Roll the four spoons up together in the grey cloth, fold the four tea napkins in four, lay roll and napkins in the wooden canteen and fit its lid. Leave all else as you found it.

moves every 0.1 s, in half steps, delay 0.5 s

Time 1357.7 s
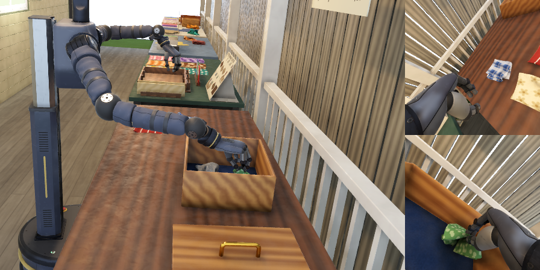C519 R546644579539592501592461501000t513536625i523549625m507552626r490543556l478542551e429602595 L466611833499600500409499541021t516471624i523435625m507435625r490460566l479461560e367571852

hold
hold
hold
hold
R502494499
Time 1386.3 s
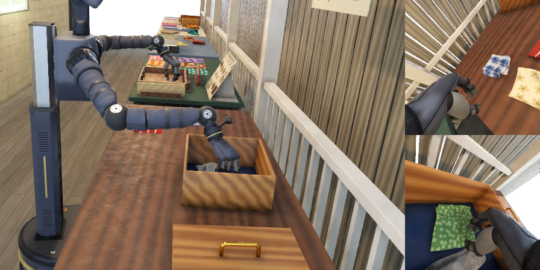C519 R536654585503600498571497429025t515527624i524567625m506567625r490540566l479539559e437612598 L466625833499600500409499541021t516471624i523435625m507435625r490460566l479461560e367585852

R497502492501528502500
R497502492500526503500
R498500494498520501500
R499500496500514500500
R499502498500508500500
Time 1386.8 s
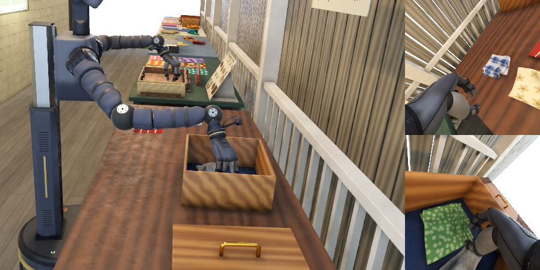C519 R535654582501600499548499412025t515527624i524567625m506567625r490540566l479539559e442613603 L466625833499600500409499541021t516471624i523435625m507435625r490460566l479461560e367585852

R499502498
hold
R500498500
hold
hold
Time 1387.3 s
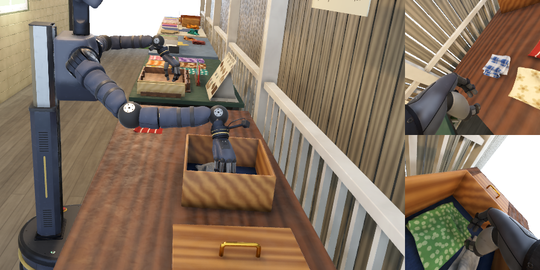C519 R534654580500600500526500403025t515527624i524567625m506567625r490540566l479539559e447612608 L466625833499600500409499541021t516471624i523435625m507435625r490460566l479461560e367585852

R500506497502504499500
R501512494502510499500
R501518494500512500500
R502520496500512500500
R502522496500512500500
R500524497500508500500
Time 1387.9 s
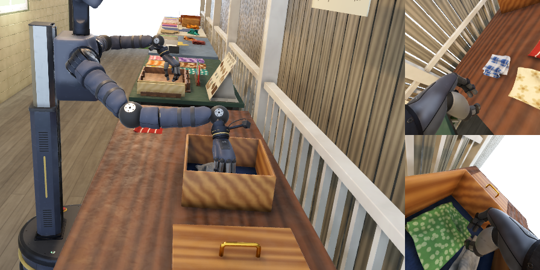C519 R534654580500600500524500403025t515527624i524567625m506567625r490540566l479539559e447612608 L466625833499600500409499541021t516471624i523435625m507435625r490460566l479461560e367585852

R502520499
R499516498
R500512500
R500510500
hold
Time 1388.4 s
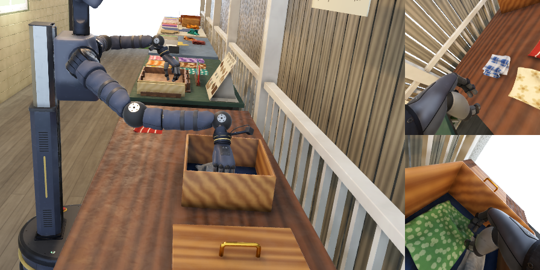C519 R535660579500600501513501401025t515527624i524567625m506567625r490540566l479539559e450612612 L466625833499600500409499541021t516471624i523435625m507435625r490460566l479461560e367585852

hold
hold
Rt500506500i500496500m500495500
hold
Ri500496500m500495500
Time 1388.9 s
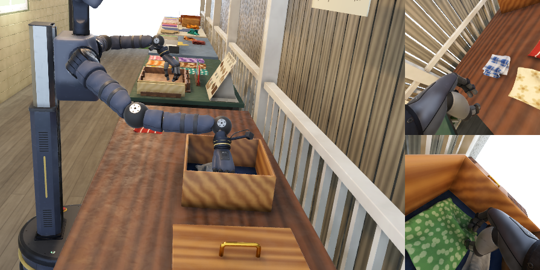C519 R535664578500600501513501401025t515527624i524567625m506567625r490540566l479539559e451614613 L466625833499600500409499541021t516471624i523435625m507435625r490460566l479461560e367585852

R500500500t500505500i500496500m500495500
Rt500504500i500496500m500495500
Rt500504500i500496500m500495500
Rt500505500i500495500m500495500
Rt500505500i500495500m500494500
Rt500506499i500495500m500494499
Rt500506499i500495500m500494499
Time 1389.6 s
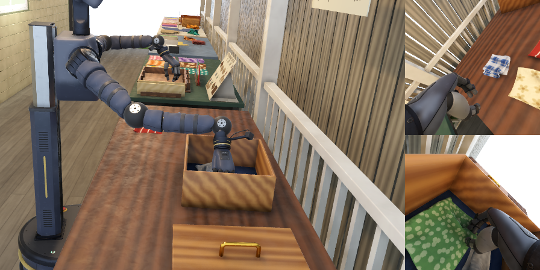C519 R535664578500600501513501401015t515532624i524563625m506562625r490540566l479539559e451614613 L466625833499600500409499541021t516471624i523435625m507435625r490460566l479461560e367585852

Rt500505500i500495500m500494500
Ri500494500
Rt500502499i499493499m500494499
Rt500507498i499496499m500496498
Rt500514496i498494498m499493496r500500499l500500499
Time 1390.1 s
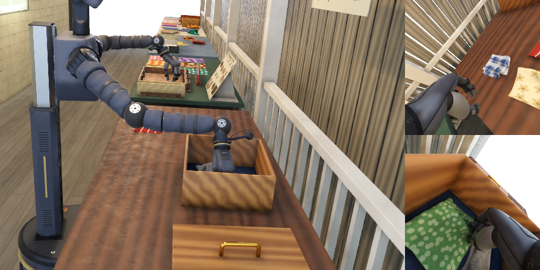C519 R535664578500600501513501401001t515538625i524556625m506553626r490540566l479539559e451614613 L466625833499600500409499541021t516471624i523435625m507435625r490460566l479461560e367585852

Rt501521494i498493497m499491495r500500497l501500497
Rt502522493i498493497
Rm499490494r500500497
Rt502522493i498494498m499489495r500500497l501501497
hold
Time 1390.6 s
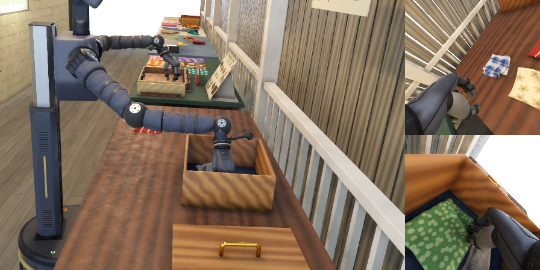C519 R535664578500600501513501401000t515536626i524551626m507550627r490540566l479539559e451614613 L466625833499600500409499541021t516471624i523435625m507435625r490460566l479461560e367585852

Rr500500497
Rt502522493r500500497l500500498
Rl500500498
Rr500501497
Rl500501499
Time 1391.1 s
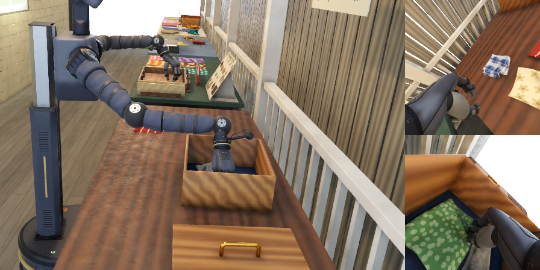C519 R535663578500600501513501401000t514537626i524548625m507550627r490540562l479539556e451614613 L466625833499600500409500541021t516471624i523435625m507435625r490460566l479461560e367585852

Rl500501499
Rr499501499
Rl500501499
Rr499501499
Rr500501499
Rr500502499
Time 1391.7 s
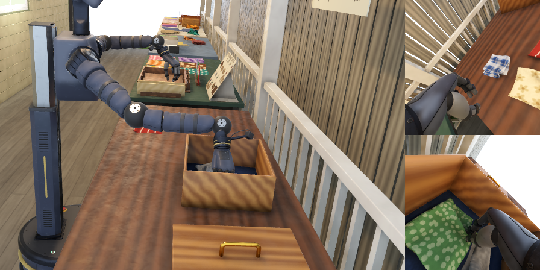C519 R535663578500600501513501401000t515537626i524548625m509551627r491541557l479541552e451614613 L466625833499600500409500541021t516471624i523435625m507435625r490460566l479461560e367585852

R500500500
R499496498
R500492497500502500500
R500490497
R502488499
R500486497
R499486498
R499486498
R500488497
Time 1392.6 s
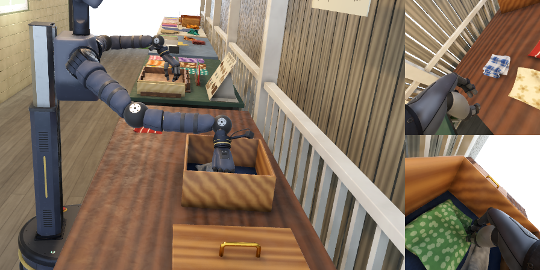C519 R535662578500600501512501401000t515538626i524548625m509551627r490543556l478542551e451613613 L466625833499600500409499541021t516471624i523435625m507435625r490460566l479461560e367585852

R500490497499500498500
R499494498
hold
hold
R500502497
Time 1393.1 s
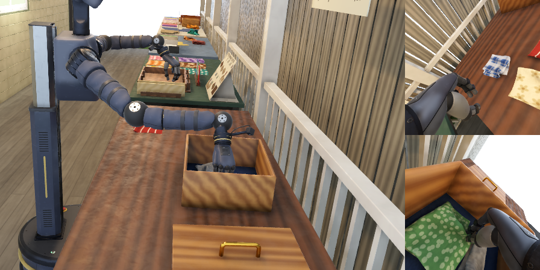C519 R535659578500600501512501401000t515538626i524548625m509551627r490543556l478542551e451612612 L466625833499600500409499541021t516471624i523435625m507435625r490460566l479461560e367585852

R501504492
R503504490
R503504490
R502504489498500501500
R503504490
R501506492
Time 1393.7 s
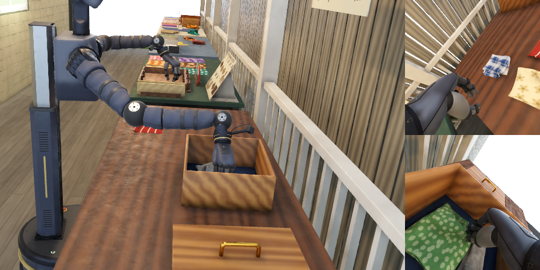C519 R535658577501600500512500401000t515538626i524548625m509551627r490543556l478542551e451612612 L466625833499600500409499541021t516471624i523435625m507435625r490460566l479461560e367585852

R500508493
R501508494
R502508496
R502508496
R500506497
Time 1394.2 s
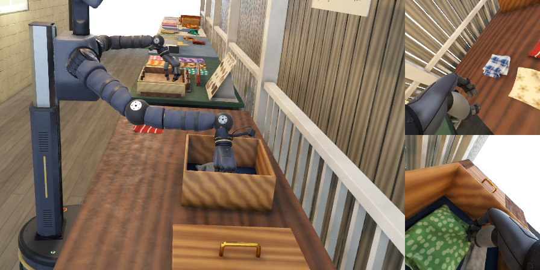C519 R536659574500600500512500401000t515538626i524548625m509551627r490543556l478542551e452611613 L466625833499600500409499541021t516471624i523435625m507435625r490460566l479461560e367585852

hold
R499500498
hold
hold
hold
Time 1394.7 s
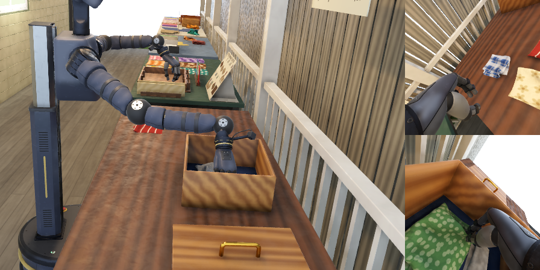C519 R536661573500600500512500401000t515538626i524548625m509551627r490543556l478542551e453610614 L466625833499600500409499541021t516471624i523435625m507435625r490460566l479461560e367585852

Rt501516495i499498499m497494496r500499502l500499501
R500500500501498502500t501504497i500506500m498502497r500498505l501498506
Rt500497498i500512501m498509498r500496507l501498505
R500500500500500500500t501495498i500512500m499510498r500498507l500499504
Rt500493499i500510499m499509499r500499505
Rt500496500i500503499m500504500l500500502
Rm500500501r500500502
Ri500499501
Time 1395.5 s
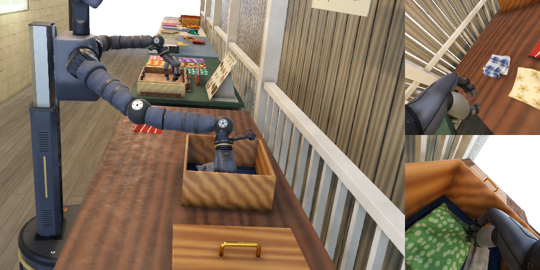C519 R536662572500600500513500401000t514538626i524550626m507552627r490542558l478540552e453610614 L466625833499600500409499541021t516471624i523435625m507435625r490460566l479461560e367585852

Rl500500502
hold
hold
Rl501500501
hold
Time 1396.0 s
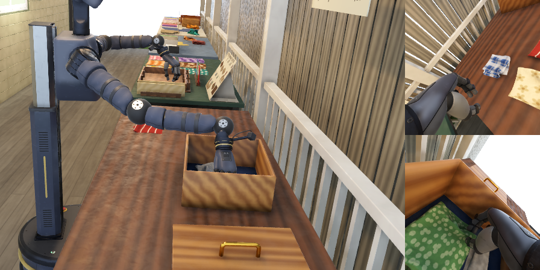C519 R536662572499600500513500401014t515532624i524561625m506561625r490540566l478539558e453610614 L466625833499600500409499541021t516471624i523435625m507435625r490460566l479461560e367585852

hold
R500492500
R501482502
R500474503
R500466503
R497458507502494499500e488490477
R495450511502488499500
R494444516500480500500
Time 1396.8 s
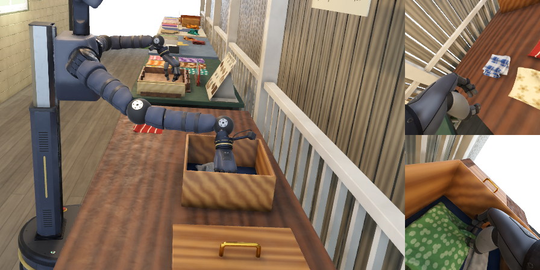C519 R536661572499600500513500401013t515532624i524561626m506561625r490540566l479539560e453610614 L466625833499600500409499541021t516471624i523435625m507435625r490460566l479461560e367585852

R495438523500474500500
R491440526500470500500
R491444529500466500500
R490452534500466500500
R488458538501468502500
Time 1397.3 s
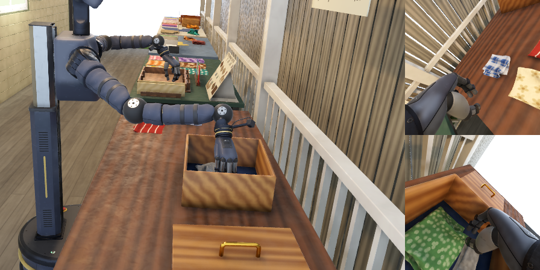C519 R535649575500600500519500402013t515532624i524561626m506560625r490540566l479539560e450608609 L466625833499600500409499541021t516471624i523435625m507435625r490460566l479461560e367585852

R486466539501466502500
R484472543502466499500
R483476544502466499500
R483478544501466502500e476488477
R483478544501468502500
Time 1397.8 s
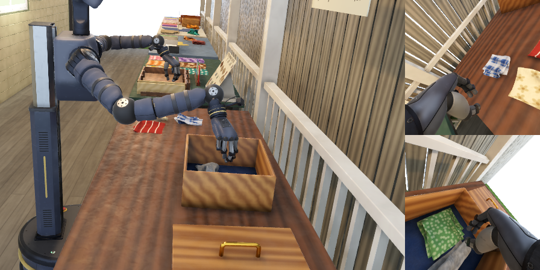C519 R533634583500600499548499412013t515532624i524561626m506560625r490540566l479539560e443607601 L466625833499600500409499541021t516471624i523435625m507435625r490460566l479461560e367585852

R482478547500468500500
R482478547500466500500
R484478546502466499500
R484480546503466500500
R483480544501466502500
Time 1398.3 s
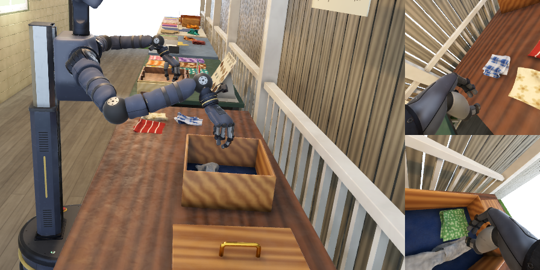C519 R528627595500600500573500432013t515532624i524561626m506560625r490540566l479539560e436605595 L466625833499600500409499541021t516471624i523435625m507435625r490460566l479461560e367585852

R484478546500468500500
R484478546500468500500
R483480542500470500500
R486484535500474500500
R492490520503484500500
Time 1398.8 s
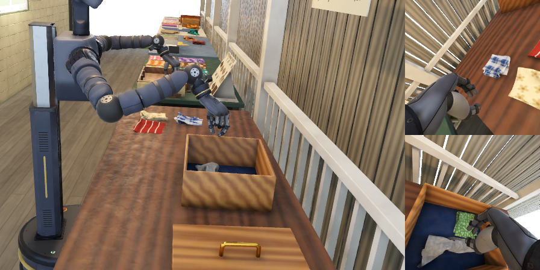C519 R524621608500600500591500459013t515532624i524561626m506560625r490540566l479539560e432603591 L466625833499600500409499541021t516471624i523435625m507435625r490460566l479461560e367585852

hold
R500500500500500500500
hold
hold
R492502516500494500500t500496500i500504500m500504500
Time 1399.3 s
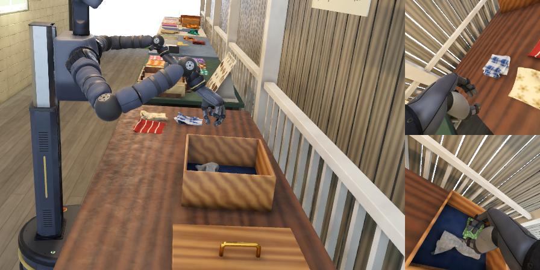C519 R519616620500600499599500486013t515532624i524561626m506560625r490540566l479539560e430601589 L466625833499600500409499541021t516471624i523435625m507435625r490460566l479461560e367585852

R483502534500488500500t500491500i500510500m500510500
R475502545500484500500t500491500
R471502553500482500500
R467502563501478502500
R464502573501474502500
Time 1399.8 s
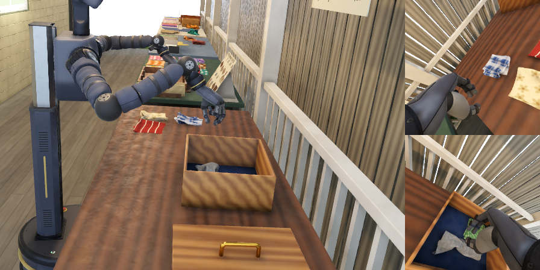C519 R519615620500600500599500487013t515532624i524561626m506561625r490540566l479539560e430601589 L466625833499600500409499541021t516471624i523435625m507435625r490460566l479461560e367585852

R460502578500472500500
R458502579500472500500
R458504579501472502500
R458504579501472502500
R458502579500472500500
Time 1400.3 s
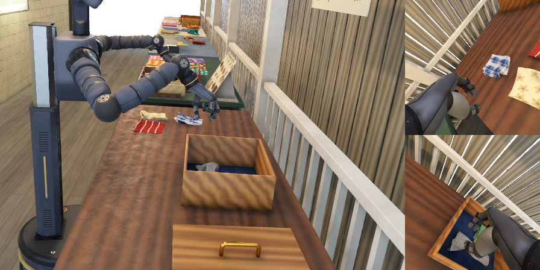C519 R512616635500600500600500505032t515523624i524570626m506570626r490540566l479539560e429602589 L466625833499600500409499541021t516471624i523435625m507435625r490460566l479461560e367585852

R458502582500470500500
R458502582501470502500
R459502581501472502500
R458504579502472499500
R458508579500472500500
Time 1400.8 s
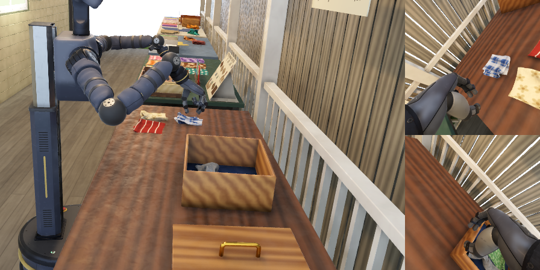C519 R501617655500600500596500529032t515523624i524571626m506570626r490540566l479539560e433606593 L466625833499600500409499541021t516471624i523435625m507435625r490460566l479461560e367585852

R458512579501472502500
R461514580501472502500
R460518578500474500500
R460520578500474500500
R459522576500472500500
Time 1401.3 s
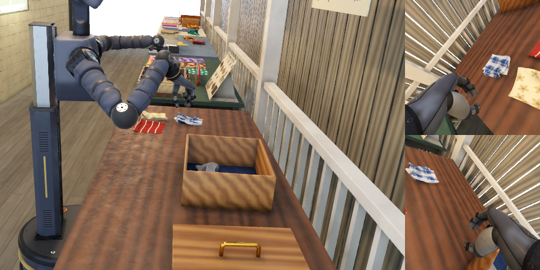C519 R490618678500600500584500555032t515523624i524571626m506570626r490540566l479539560e442611602 L466625833499600500409499541021t516471624i523435625m507435625r490460566l479461560e367585852

R459524576500474500500
R460524578501474502500
R462522577501474502500
R460522578500474500500
R460524578500474500500
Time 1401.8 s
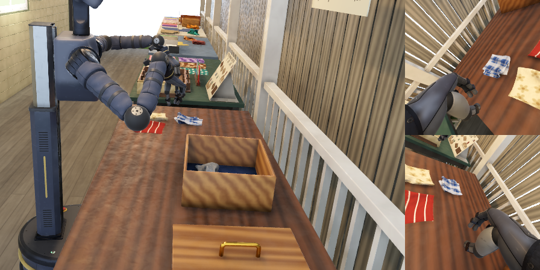C519 R477623702500600499564501576032t515523624i524571626m506570626r490540566l479539560e451617616 L466625833499600500409499541021t516471624i523435625m507435625r490460566l479461560e367585852

R459524576500472500500
R460524575500472500500
R462526577500474500500
R460528575501476502500
R466536569503478500500
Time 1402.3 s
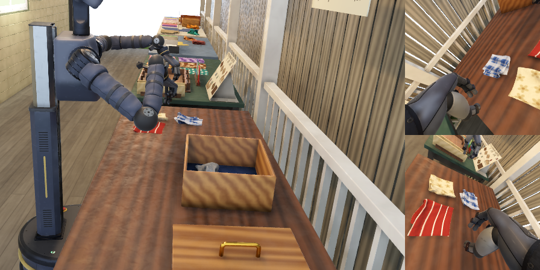C519 R466630724500600499543501590032t515523624i524571626m506570626r490540566l479539560e457623633 L466625833499600500409499541021t516471624i523435625m507435625r490460566l479461560e367585852

R470542561502480499500
R477548546500484500500
R483550534500488500500
R489546525
R493538517503496500500
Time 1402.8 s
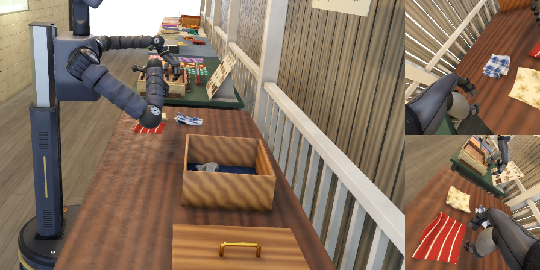C519 R455637746499600498519502598032t515523624i524571626m506570626r490540566l479539560e459627652 L466625833499600500409499541021t516471624i523435625m507435625r490460566l479461560e367585852

R494530512503496500500
R496520508
R498510504500498500500
hold
hold
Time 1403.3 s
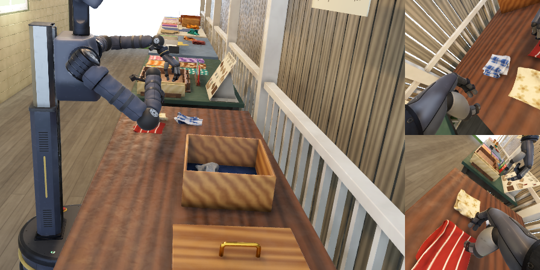C519 R450650757500600498507502600032t515523624i524571626m506570626r490540566l479539560e456632660 L466625833499600500409499541021t516471624i523435625m507435625r490460566l479461560e367585852

hold
R501510502
R500522503
R497530502
R498532501
R500532503
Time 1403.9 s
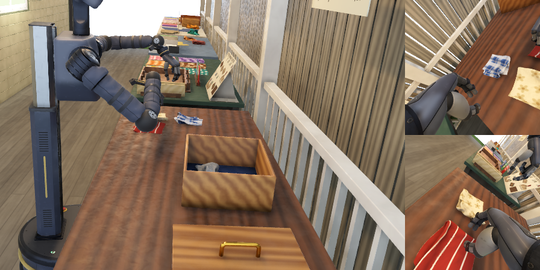C519 R449654758500600498505502600032t515523624i524571626m506570626r490540566l479539560e454634661 L466625833499600500409499541021t516471624i523435625m507435625r490460566l479461560e367585852

R500532503
R498526504
R498518501
R500508500
R500502500
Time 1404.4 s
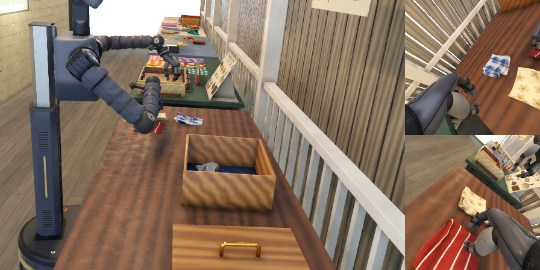C519 R449659759499600498505502600032t515523624i524571626m506570626r490540566l479539560e452636660 L466625833499600500409499541021t516471624i523435625m507435625r490460566l479461560e367585852

hold
hold
R500500500
R500502500
R500504500
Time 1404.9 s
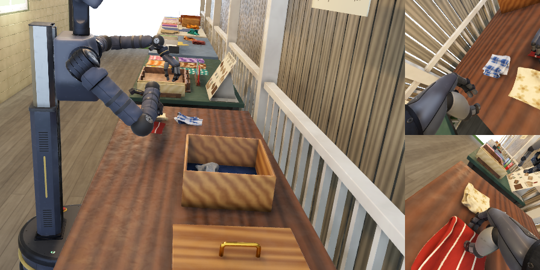C519 R449666759500600498505502600032t515523624i524571626m506570626r490540566l479539560e450638659 L466625833499600500409499541021t516471624i523435625m507435625r490460566l479461560e367585852

hold
R500502500
R500502500
R499504498
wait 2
R500504500
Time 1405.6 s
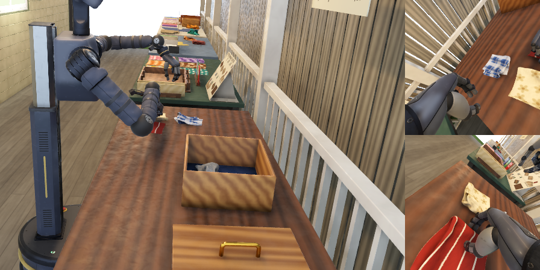C519 R449667760500600498505502600032t515523624i524571626m506570626r490540566l479539560e450638659 L466625833499600500409499541021t516471624i523435625m507435625r490460566l479461560e367585852

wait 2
Rt500504501i500495500m500495500
Ri500494500
Rt500505500i500494500m500494500
Rt500507500i500493500m500494500
Rt500508500i500494500m500494500
R500506500i500493500m500494500
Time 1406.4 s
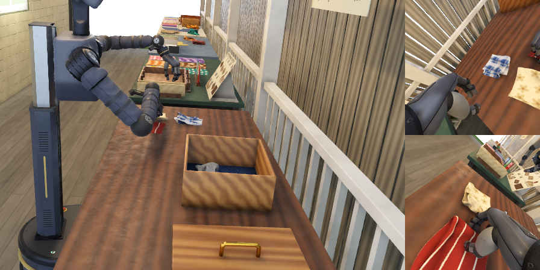C519 R449667760500600498505502600032t515523624i524570626m506570626r490540566l479539560e450639659 L466625833499600500409500541021t516471624i523435625m507435625r490460566l479461560e367585852

Rt501508499i500493499m500494499
Rt501504499i500493500m500494500
R502506499i500493500m500494500
Ri500493499m500495500
Ri499492498m500494499 L500500500
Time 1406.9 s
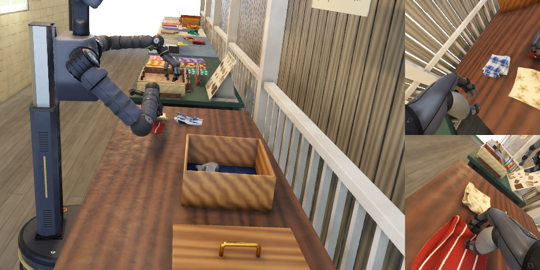C519 R449667759500600498505502600019t514527625i524561626m506562626r490540566l479539560e450638659 L466625833499600500409500541021t516471624i523435625m507435625r490460566l479461560e367585852

Rm500494499
R500506500m500494500
Rt500507499i499499500m499498499
Rt501514496i499496498m499496497r500501498l500500498
Rt502521494i498493497m499493495r500500497
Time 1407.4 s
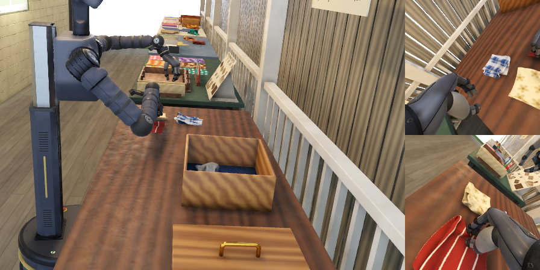C519 R449667759500600498505502600008t515530625i524553626m507554626r490540566l479539560e450638659 L466625833499600500409499541021t516471624i523435625m507435625r490460566l479461560e367585852

R500508500t502521493i498492497m499492496l501500497
Rr500500497l501500497
Rr500500497
Rr500500497l500500498
Rr500500497l500500498
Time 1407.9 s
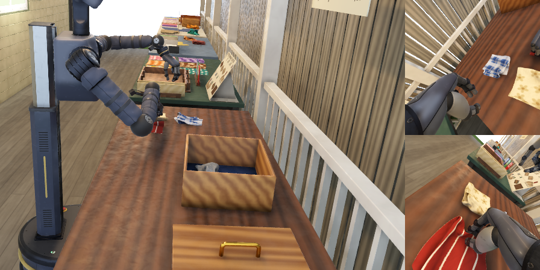C519 R449667760500600498505502600002t515532625i523548625m506550625r490540566l479539560e450638659 L466625833499600500409500541021t516471624i523435625m507435625r490460566l479461560e367585852

Rl500500498
R500506497r500501497l500501498
Rl500501498
Rl500501498
Ri497493497r499501498
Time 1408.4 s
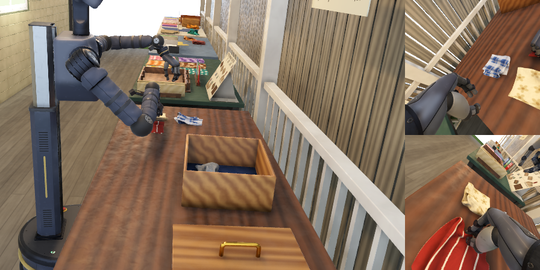C519 R449667760500600499505501600000t514534624i524547624m505548625r490540560l479539555e450638659 L466625833499600500409500541021t516471624i523435625m507435625r490460566l479461560e367585852

Rl500501499
R499508498
Rr500502499l500501499
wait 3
R499500496
R500492493
R500482493t503519494
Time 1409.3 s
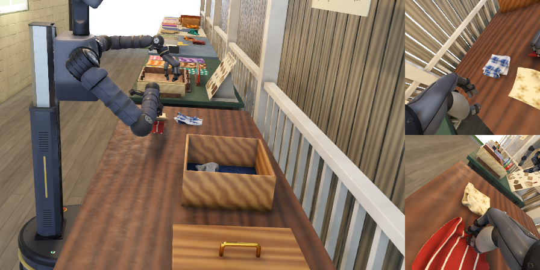C519 R449667760500600499505501600000t514534624i523547625m505548625r490543556l478542551e450638659 L466625833499600500409500541021t516471624i523435625m507435625r490460566l479461560e367585852

R500470493502500499500
R499462488
R500456483502500499500
R500452480503500500500i497491496m500493496
R501450477503500500500
R500452476503500500500
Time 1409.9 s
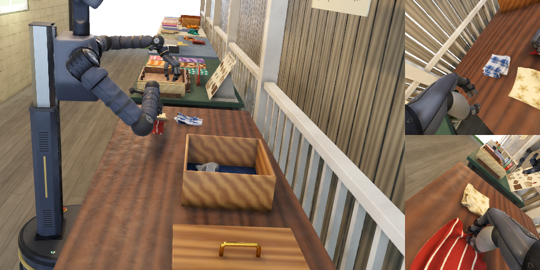C519 R449664759500600499505501600000t514536624i524548625m505549625r490543556l478542551e450638659 L466625833499600500409499541021t516471624i523435625m507435625r490460566l479461560e367585852

R501452474503502500500
R503450476503502500500
R504450478503502500500
R506450481502504499500
R507450483502506499500
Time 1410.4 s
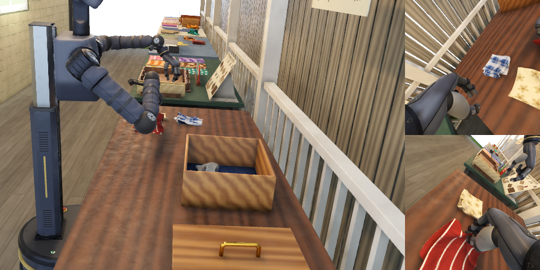C519 R449651753500600501505499600000t515537624i524548625m506548625r490543556l478542551e453634656 L466625833499600500409500541021t516471624i523435625m507435625r490460566l479461560e367585852

R510450483503506500500
R508450484503506500500
R508454487
R508460487500504500500
R506468491502504499500
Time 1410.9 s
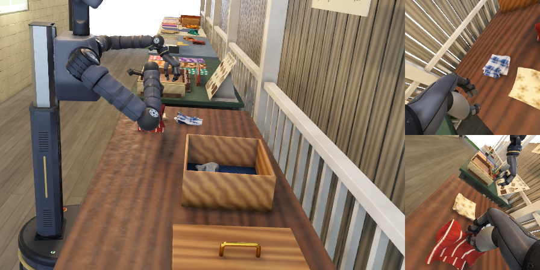C519 R450637747501600504508496600000t515537624i524548625m506548625r490543556l478542551e457629652 L466625833499600500409499541021t516471624i523435625m507435625r490460566l479461560e367585852

R504476492
R502486496500502500500
hold
R500500500
hold
